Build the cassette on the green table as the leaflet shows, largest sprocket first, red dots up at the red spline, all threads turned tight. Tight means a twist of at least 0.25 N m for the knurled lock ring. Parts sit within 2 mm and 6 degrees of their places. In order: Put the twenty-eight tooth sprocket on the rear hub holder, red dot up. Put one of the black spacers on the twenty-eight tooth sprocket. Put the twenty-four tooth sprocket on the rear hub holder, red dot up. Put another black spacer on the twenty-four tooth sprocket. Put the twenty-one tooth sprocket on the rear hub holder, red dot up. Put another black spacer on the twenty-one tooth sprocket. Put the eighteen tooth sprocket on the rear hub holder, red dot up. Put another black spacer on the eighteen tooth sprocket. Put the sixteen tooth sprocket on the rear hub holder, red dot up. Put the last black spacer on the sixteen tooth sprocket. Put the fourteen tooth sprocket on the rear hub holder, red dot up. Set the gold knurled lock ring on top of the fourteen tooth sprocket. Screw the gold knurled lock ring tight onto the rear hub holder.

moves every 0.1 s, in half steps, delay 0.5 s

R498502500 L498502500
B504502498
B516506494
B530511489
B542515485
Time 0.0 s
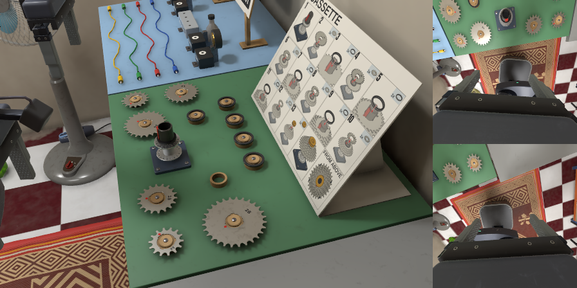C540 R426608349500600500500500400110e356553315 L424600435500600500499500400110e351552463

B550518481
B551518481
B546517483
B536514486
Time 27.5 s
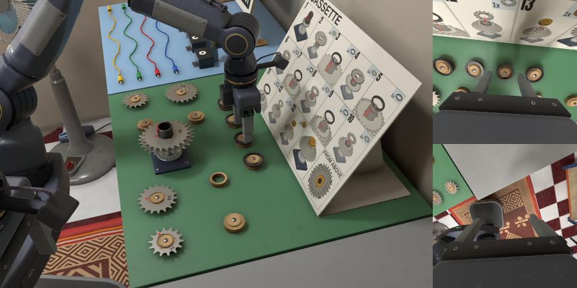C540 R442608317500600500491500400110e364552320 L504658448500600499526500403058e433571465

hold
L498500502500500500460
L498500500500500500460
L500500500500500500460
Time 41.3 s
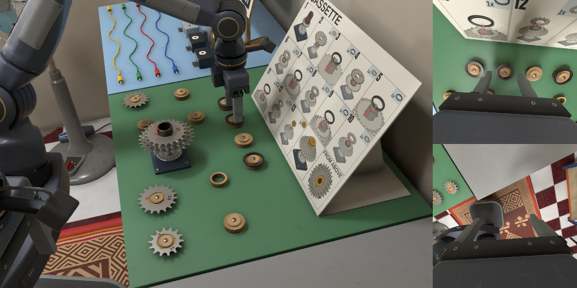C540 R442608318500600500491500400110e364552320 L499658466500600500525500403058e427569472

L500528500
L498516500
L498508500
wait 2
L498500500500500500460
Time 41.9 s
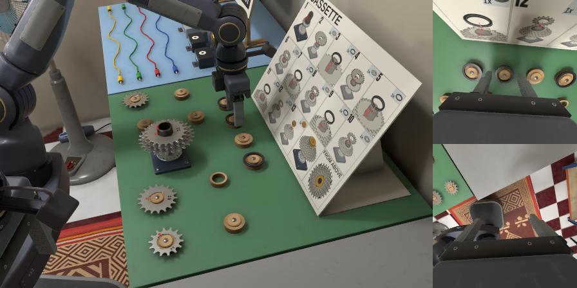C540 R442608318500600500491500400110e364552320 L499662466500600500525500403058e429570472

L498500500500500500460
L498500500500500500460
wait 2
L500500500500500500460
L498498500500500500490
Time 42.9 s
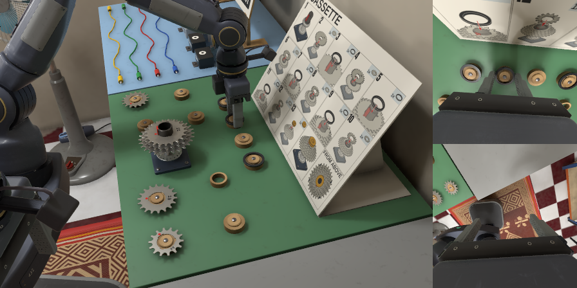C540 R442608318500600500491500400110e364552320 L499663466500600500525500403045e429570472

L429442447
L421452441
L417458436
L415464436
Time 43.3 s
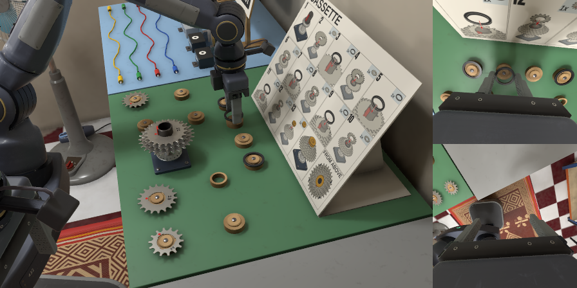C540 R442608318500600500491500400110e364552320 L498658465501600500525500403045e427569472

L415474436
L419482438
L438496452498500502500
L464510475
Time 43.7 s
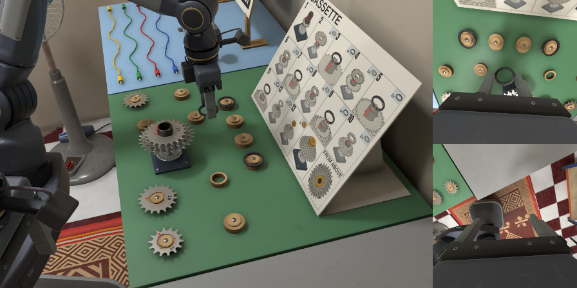C540 R442608317500600500491500400110e364552320 L483646453501600500525500403045e414559470

L483512488
hold
hold
hold
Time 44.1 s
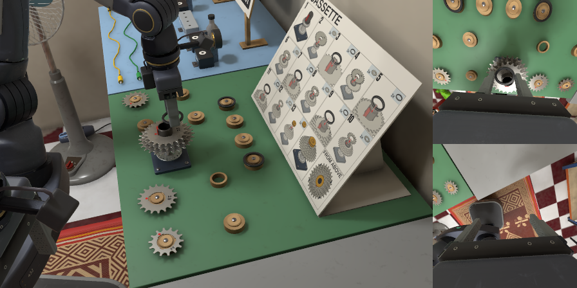C540 R442608317500600500491500400110e364552320 L466641440501600500525500403045e400553470

hold
hold
L500502502
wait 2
L498502500
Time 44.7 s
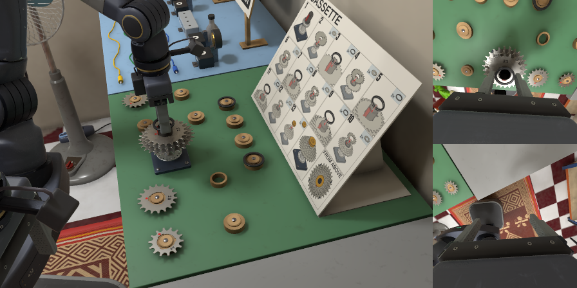C540 R442608317500600500491500400110e364552320 L463642437500600499525499403045e399553470

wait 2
L498504500
L498508500
L498512500
L500514500
L500518502
L498520502
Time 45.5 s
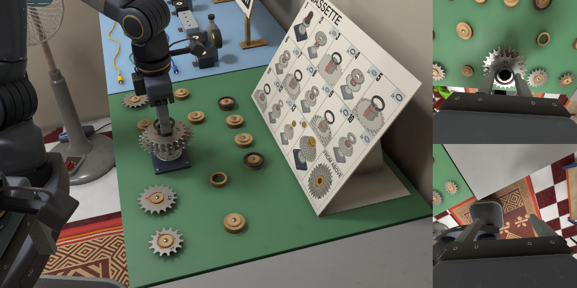C540 R442608317500600500491500400110e364552320 L463642437500600499525499403045e399553470

L498516500
L498512500
L498508500
hold
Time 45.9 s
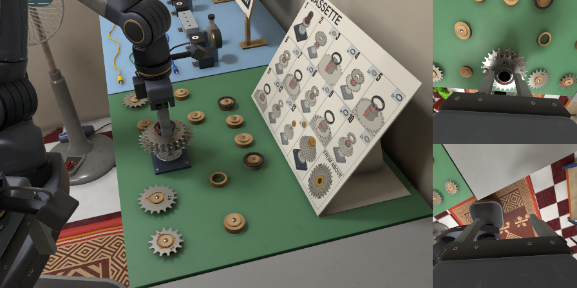C540 R442608317500600500491500400110e364552320 L463645437500600499525499403045e400553470

hold
L498504500500500500510
hold
hold
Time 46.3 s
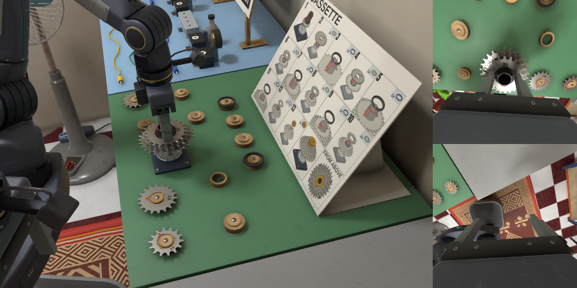C540 R442608317500600500491500400110e364552320 L463648437500600500525500403045e401554470

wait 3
L498492502500502500537
L498470502
L497442494500506500500
L496420480500508500500
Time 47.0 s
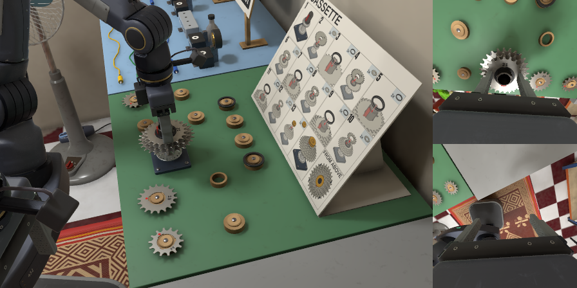C540 R442608317500600500491500400110e364552320 L463648437500600500525500403055e401554470

L494416461500510500500
L492424439500512500500
L489456423500510500500
L488494413500510500500
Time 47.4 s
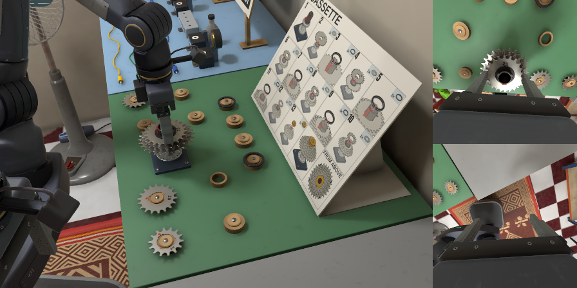C540 R442608317500600500491500400110e364552320 L463645437500600500525500403083e400553470

L490530413500512500500
L491562423500512500500
L491582443500510500500
L494594459500510500500
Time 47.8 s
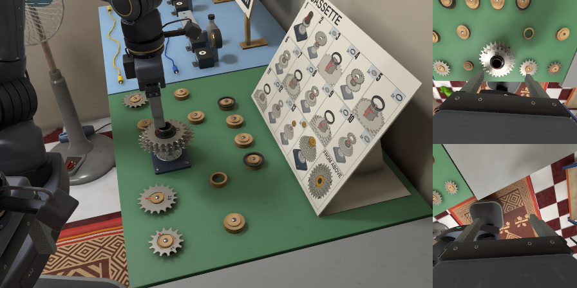C540 R442608317500600500491500400110e364552320 L462627429500600500517500401092e397552469

L496596476498510500500
L495598486498510500500
L496578496500508498500
L498550500500506498500
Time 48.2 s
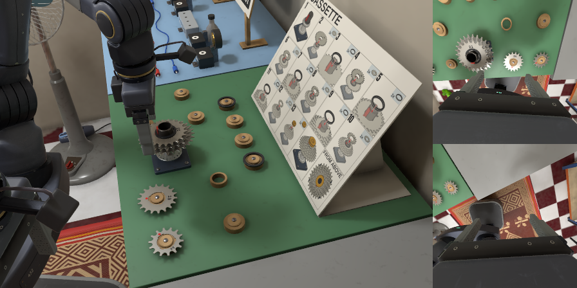C540 R442608317500600500491500400110e364552320 L460632411500600500509500400092e404553462

L498524502
L498508502
hold
hold
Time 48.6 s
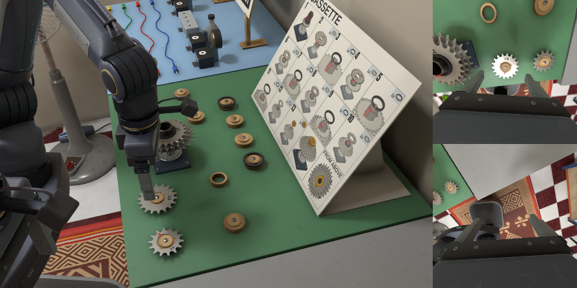C540 R442608317500600500491500400110e364552320 L459652404500600500502500400092e414556455

L502514502
L502526502498498502500
L502526502
L500516500
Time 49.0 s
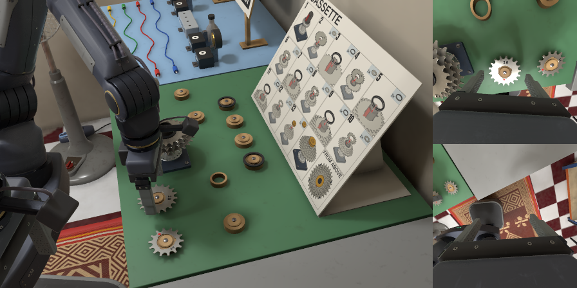C540 R442608317500600500491500400110e364552320 L459659404500600501499501400092e416557453

L498508500
hold
hold
L498502502500500500460
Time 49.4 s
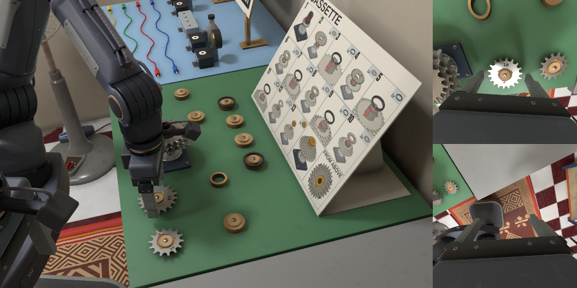C540 R442608317500600500491500400110e364552320 L460662404499600500500500400092e418558453

L498502502500500500460
L498502502500500500460
hold
L500500500500500498460
L500500500500500498490
L498498500500500500490
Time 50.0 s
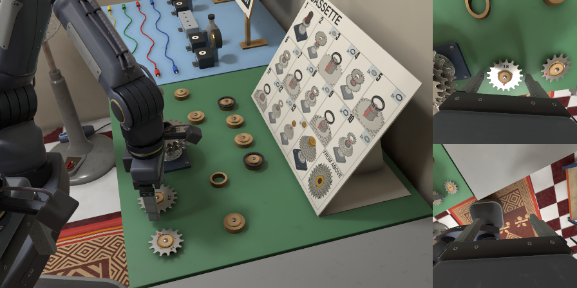C540 R442608317500600500491500400110e364552320 L460664404499600500500500400092e419559452

L498486502500500500490
L498468504500498500500
L499440510500492500500
L500418522500486500500
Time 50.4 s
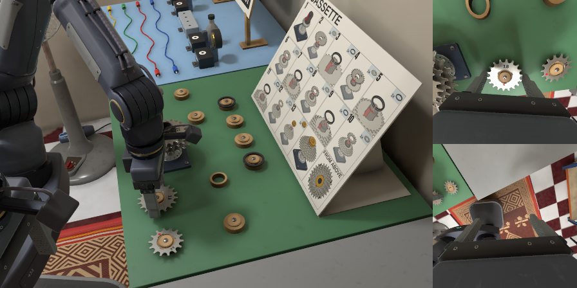C540 R442608317500600500491500400110e364552320 L460664404500600500500500400077e419559452

L502412544500484500500
L504422565500484500500
L507444581500484500500
L508464593500484500500
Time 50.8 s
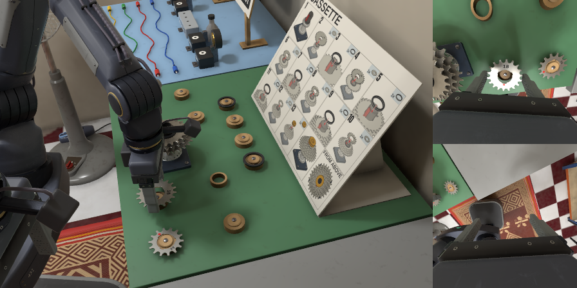C540 R442608317500600500491500400110e364552320 L460659405500600500501500400077e417558453

L509492601500484502500
L507514595500486500500
L504526563502490500500
L499528530502494500500
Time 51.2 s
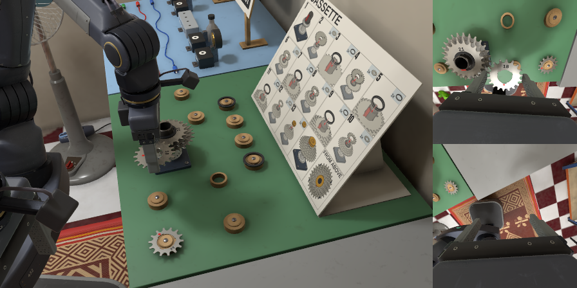C540 R442608317500600500491500400110e364552320 L461641415500600499513499401077e407554461

L499520510
hold
hold
hold
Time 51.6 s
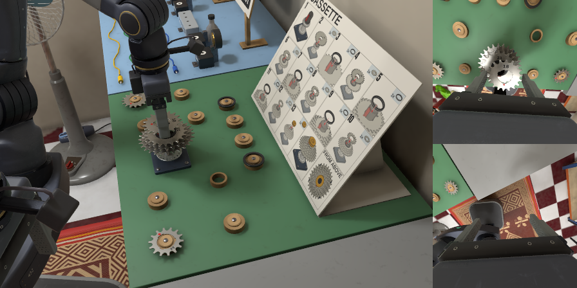C540 R442608318500600500491500400110e364552320 L463640435500600499524499403077e399553470

L498502498
L498504498500498500500
L498510498
L498514500
L498520502
L498522500
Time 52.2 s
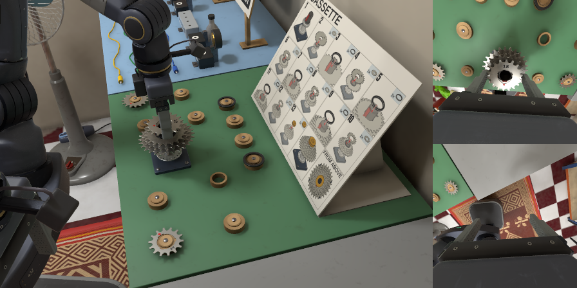C540 R442608317500600500491500400110e364552320 L463643438500600500526500403077e399553470

L498514500
hold
hold
L498502500500500500512
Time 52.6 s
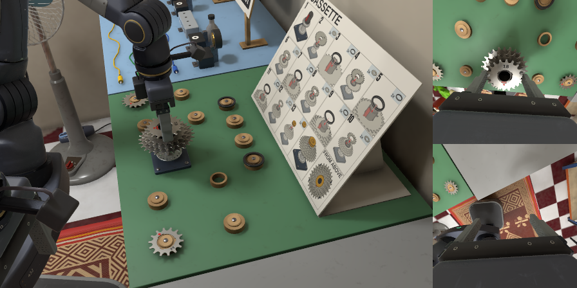C540 R442608317500600500491500400110e364552320 L463645437499600500526500404077e400553470

hold
hold
hold
hold
hold
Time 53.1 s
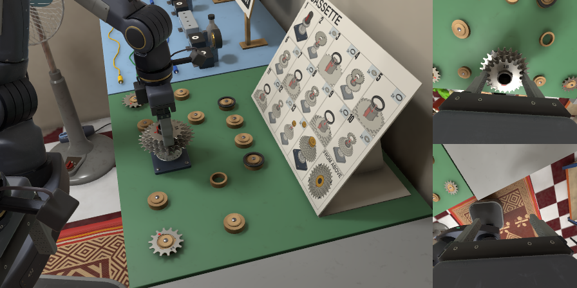C540 R442608317500600500491500400110e364552320 L463647437500600500526500404077e401553469

L500492502
L504472500
L524458496
L557458491
L581476487500500500468
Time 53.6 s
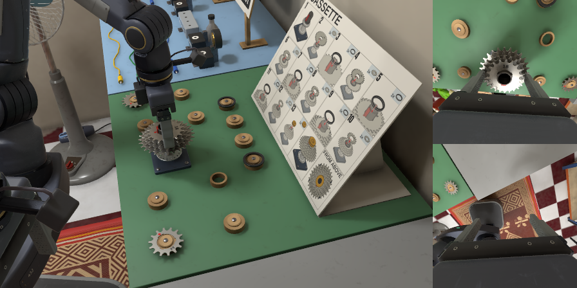C540 R442608317500600500491500400110e364552320 L463647437499600500526500404089e401553469

L594498486
L594516486
L592528486500502498500e581542475
L590536486
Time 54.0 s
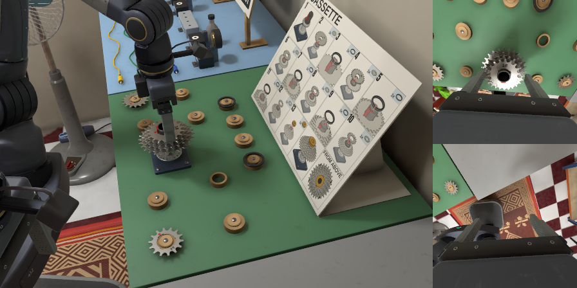C540 R442608317500600500491500400110e364552320 L465642437500600500526500404089e401553469

L588546486
L576554487
L561562492
L541556496
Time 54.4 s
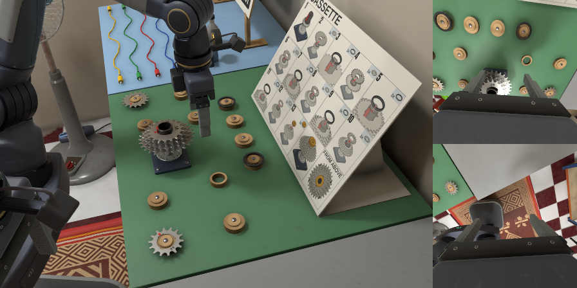C540 R442608317500600500491500400110e364552320 L484640434499600500526500404078e416558463

L518540498
L504522500
hold
hold
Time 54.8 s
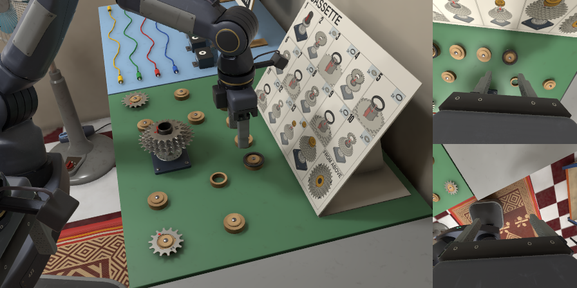C540 R442608317500600500491500400110e364552320 L503649431499600500526500403057e433570457

hold
L496516500
L496530500
L498528500
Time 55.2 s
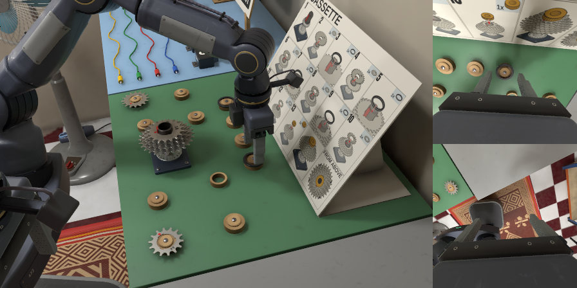C540 R442608317500600500491500400110e364552320 L509658430500600500526500403057e438575455

L498518500
hold
hold
hold
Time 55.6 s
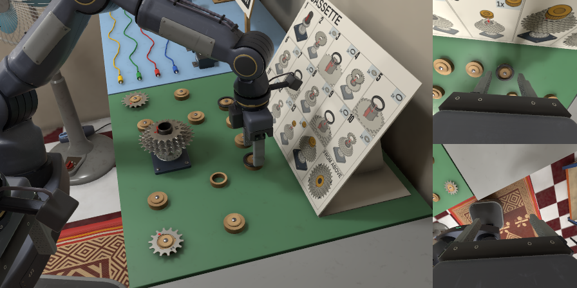C540 R442608317500600500491500400110e364552320 L508660430500600500526500403057e439575455

L498500502500500498460
L498500502500500498460
L498502500500500500460
hold
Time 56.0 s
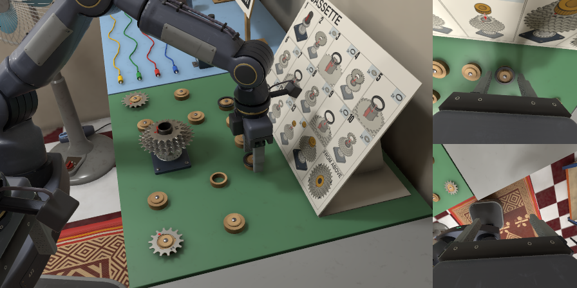C540 R442608317500600500491500400110e364552320 L508663430500600500526500403057e440577455

hold
L498500502500500500460
L498500502500500500490
L498500500500500500490
L498492500500500500490
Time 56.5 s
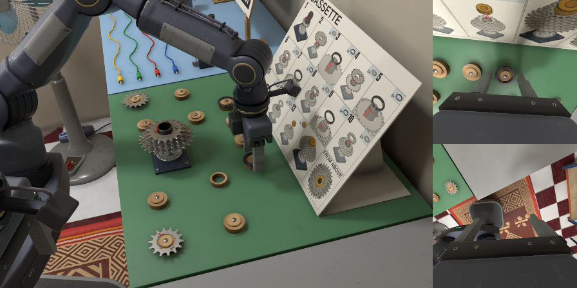C540 R442608317500600500491500400110e364552320 L508663430501600500526500403057e439576455

L496476502
L478458504
L447444509
L420440515
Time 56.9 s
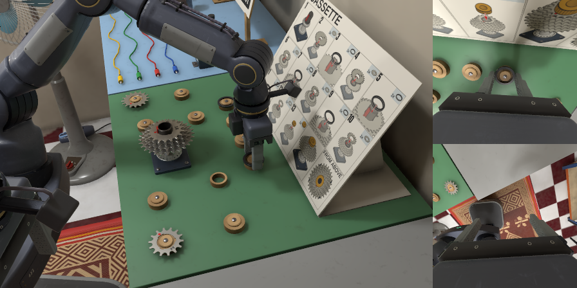C540 R442608317500600500491500400110e364552320 L508663430500600500526500403045e439576455

L406446515
L400456517
L398464519
L394470518
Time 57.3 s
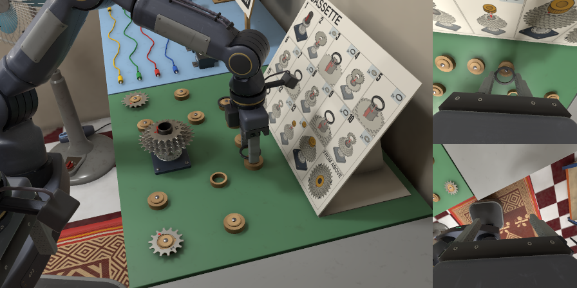C540 R442608317500600500491500400110e364552320 L505657430500600500526500403045e437574456

L392478518
L408490514
L439504508
L469512505
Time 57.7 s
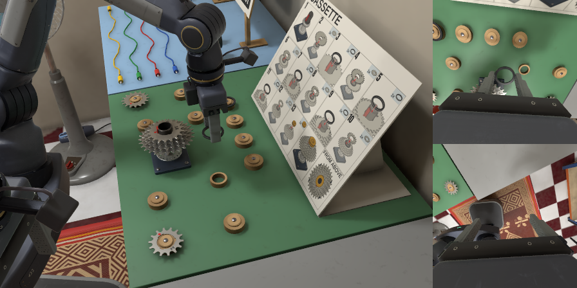C540 R442608317500600500491500400110e364552320 L485645434501600500526500403045e420561462

L488510503
hold
hold
L498502500
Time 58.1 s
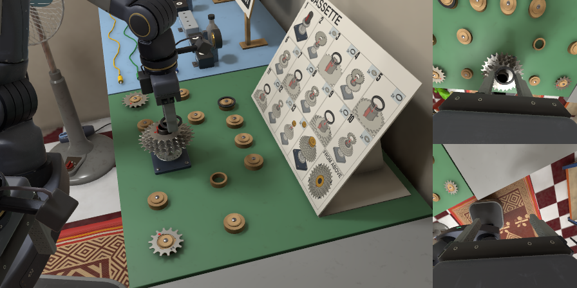C540 R442608317500600500491500400110e364552320 L465641437501600500526500403045e401554469

L498504500
L496510500
L498514500
L498518500
L498518500
